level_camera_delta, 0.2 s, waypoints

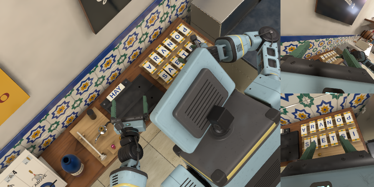R 10 1766 869, -47 76 45, 70 0 72, 79. L -217 1482 540, -5 12 99, 99 -10 6, 110. Base. Camera 1887, -11 93 36, 99 12 0

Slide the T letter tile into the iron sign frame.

R498534519500498500463 L500500500 B500500500
